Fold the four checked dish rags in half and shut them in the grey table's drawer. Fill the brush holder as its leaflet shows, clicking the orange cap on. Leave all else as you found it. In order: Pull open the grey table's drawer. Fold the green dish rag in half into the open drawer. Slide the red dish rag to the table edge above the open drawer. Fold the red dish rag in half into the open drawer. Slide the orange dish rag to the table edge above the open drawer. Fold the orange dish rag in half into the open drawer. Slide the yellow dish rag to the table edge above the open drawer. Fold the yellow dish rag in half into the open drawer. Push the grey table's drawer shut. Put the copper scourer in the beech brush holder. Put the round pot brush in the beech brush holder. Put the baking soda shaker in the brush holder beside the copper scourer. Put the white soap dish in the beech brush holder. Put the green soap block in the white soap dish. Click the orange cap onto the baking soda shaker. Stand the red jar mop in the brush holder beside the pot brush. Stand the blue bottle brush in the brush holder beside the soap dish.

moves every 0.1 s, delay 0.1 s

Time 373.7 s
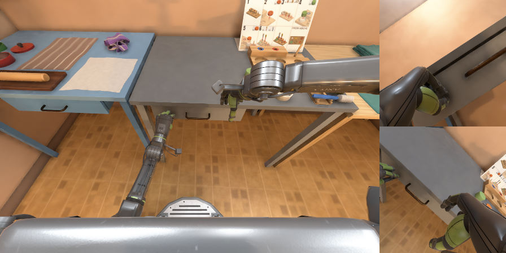C554 R536595340500600495489505599074t515502625i524591626m506592625r490540566l478539559e609528291 L478638367521542588490591459000t514463623i519453625m506456568r490459561l478460555e447627245 E500554

hold
hold
Lt500498500
hold
hold
hold
Li500497501
hold
Lt501498500
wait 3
R502499503t500495500i500505500m500505500 L499500494t501499500
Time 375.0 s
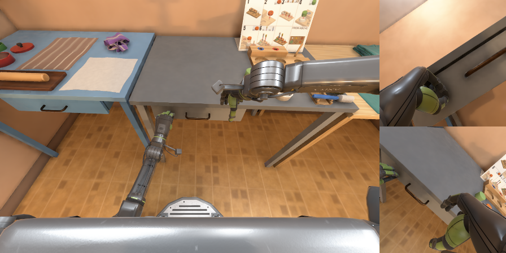C554 R536595340500600495489505599074t515502625i524591626m506592625r490540566l478539559e609528291 L478638367521542588490591459000t513461623i519451624m506456568r490459561l478460555e448627244 E500554

R504499506 L499500486499500500500t500511502i498485504m500500502r500501501l501500501
R507498509 L498499478498500500500t500530502i497468503m500500504r500500502l500500502
R510497511500501499500 L496497473497500501500t500536500i497463500m500500505r500500502l500500503
R513497514 L493494474495499501500t501526499r500500502l500500502
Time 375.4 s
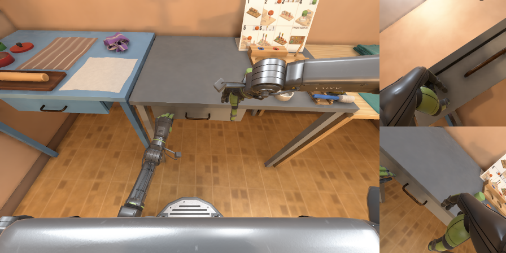C554 R538595342500600495489505599084t515497625i524596626m506596625r490540566l478539559e610528290 L478638362521543588490590458013t514473625i518433628m506456571r490459562l479460556e447627238 E500554

R515497517501501500500 L491492479492499501500t501512499i499489498r500500502l500500502
R518497520502502500500 L486489483490498502500t500503500r500500502
R519497522 L482485486488498502500t500499500i499500499
R520497523501501500500 L478481487488498502500i500501500r500501501l501501501
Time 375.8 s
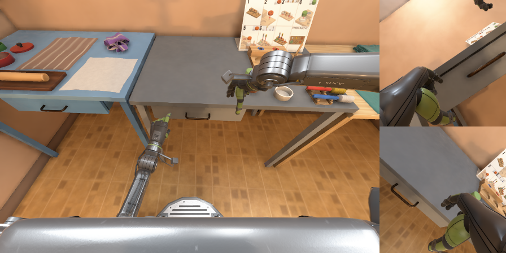C554 R545594350500600496491504600084t515497625i524596626m506596625r490540566l478539559e612529289 L474635353518553583488585448051t515498624i516408626m506456574r490459565l478460559e443627228 E500554

R520496524501501500500 L475479488488498502500i500501500r500501501
R520496524501501500500 L473477490487497502500
R520496524501502500500 L472476491487497503500
R519497522502502500500 L473477492488498503500i500501500
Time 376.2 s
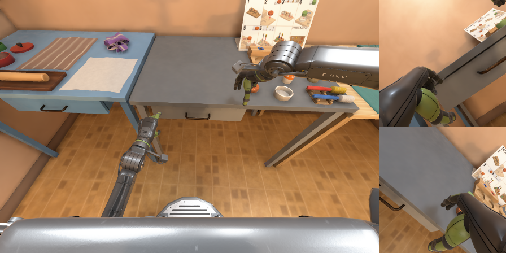C554 R554593360500600496493504600084t515497625i524596626m506596625r490540566l478539559e613530288 L463627347514568572488573433049t514497624i515409626m506456574r490460566l479461560e432625225 E500554

R518498521e499500501 L474477494488498502500t501499500
R517499519501501500500 L475477494488498502500
R516499519 L476478494488499502500t500499500
R516500518501501500500 L476478495488499502500
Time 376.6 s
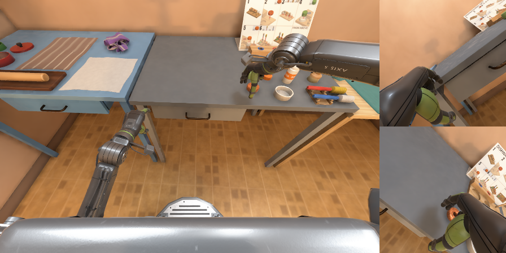C554 R562593370500600498495502600084t515497625i524596626m506596625r490540566l478539559e612531288 L452618344509581559489559420048t515496624i515410626m506456574r490460566l479461560e420623231 E500554

R515500518501502500500 L476477496488499502500
R515500517 L476476496488499502500
R514501516501501499500 L476476496488499501500
R514502516 L476475496488499501500
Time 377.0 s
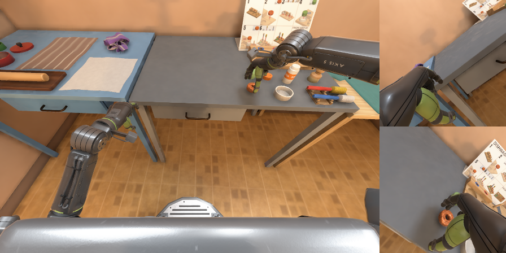C554 R569593378500600498497502600084t515497625i524596626m506596625r490540566l478539559e611533290 L442609342506590544488544411048t515496624i515410626m506456574r490460566l479461560e408618242 E500554

R513502516501501500500 L476475496488499502500
R514503515 L476474498488499502500
R513503514501501500500 L476475499488499501500
R512503513 L477475499489499501500
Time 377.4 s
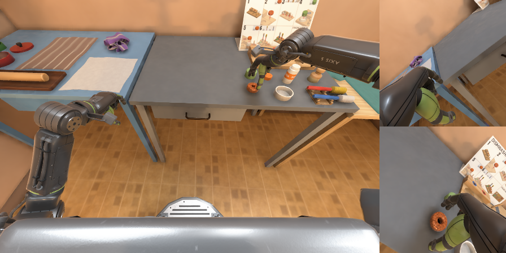C554 R575595385500600499498501600084t515497625i524596626m506596625r490540566l478539559e609535293 L431599340503596527489527404048t515496624i515410626m506456574r490460566l479461560e398609255 E500554

R510502511501501500500 L479478499490499502500
R508501508 L483481499492499501500
R505502505501501500500 L488486499494500501500
L494491499
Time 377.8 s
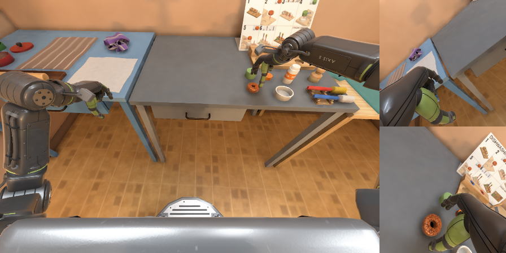C554 R580596390500600499499501600084t515497625i524596626m506596625r490540566l478539559e607537295 L423590339501599513490513401048t515496624i515410626m506456574r490460566l479461560e392599265 E500554

R501499500
L500499499
hold
hold
hold
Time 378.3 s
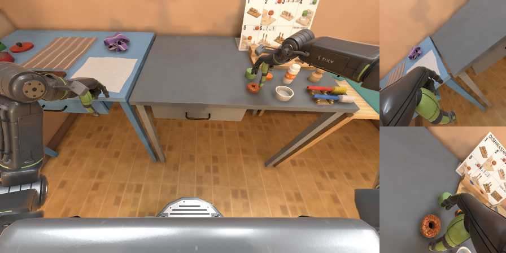C554 R580597391500600500500500600084t515497625i524596626m506596625r490540566l478539559e607537295 L421588339501599510490510401048t515496624i515410626m506456574r490460566l479461560e391597266 E500554

hold
L501499498
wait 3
R500502499
R500505500
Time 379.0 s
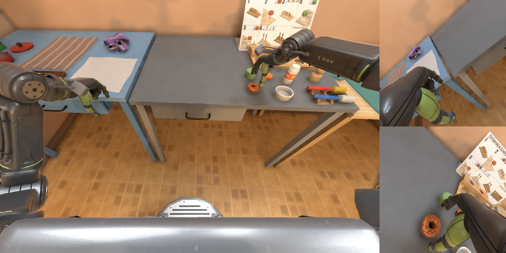C554 R580597391500600500500500600084t515497625i524596626m506596625r490540566l478539559e607537295 L421588339501599510490510401048t515496624i515410626m506456574r490460566l479461560e391597266 E500554

R500509500
R500512499
R500513499
R500513499
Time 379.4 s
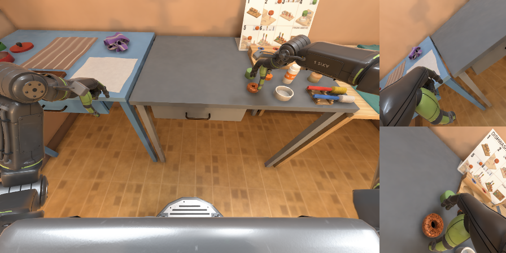C554 R580602391500600500500500600084t515497625i524596626m506596625r490540566l478539559e607539296 L421588339501599510490510401048t515496624i515410626m506456574r490460566l479461560e391597266 E500554

R500513500
R500513500
R499510500
R500507499
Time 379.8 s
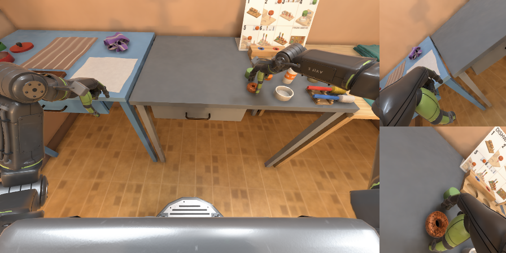C554 R581608391500600500500500600084t515497625i524596626m506596625r490540566l478539559e606542297 L421588339501599510490510401048t515496624i515410626m506456574r490460566l479461560e391597266 E500554

R500502499
hold
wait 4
R501498499
hold
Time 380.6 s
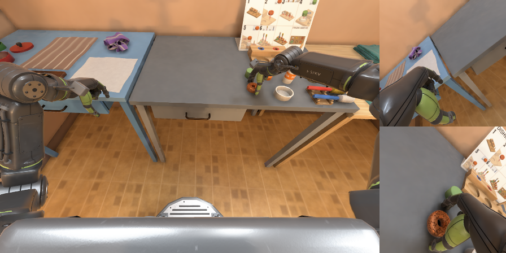C554 R580609391500600500500500600084t515497625i524596626m506596625r490540566l478539559e606543297 L421588339501599510490510401048t515496624i515410626m506456574r490460566l479461560e391597266 E500554

hold
hold
Rt500510500i500489500m500488500
Rt500511500
Rt500510500i500490500m500488500
